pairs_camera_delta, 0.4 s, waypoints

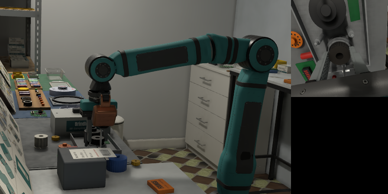R -154 129 1419, -6 98 20, 95 -1 32, 41. Base. Camera 465, 6 -98 -20

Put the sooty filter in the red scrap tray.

position x=-2 y=-85 z=-10 rotation rx=-0.2 ry=+3.4 rz=+0.7 grip=-10 | base forward=+0 left=+0 turn_left=+0.0
